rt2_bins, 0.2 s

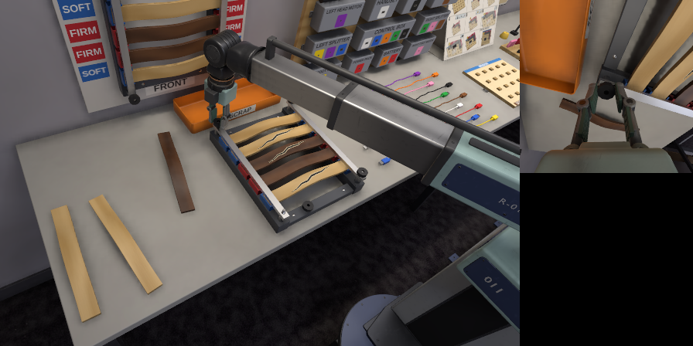R 356 -779 846, 0 0 -100, -39 92 0, 29. Base. Camera 727 -147 1517, -43 -47 -77, -84 53 14

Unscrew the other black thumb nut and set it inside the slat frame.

0 128 128 128 128 128 221 255 128 128 128
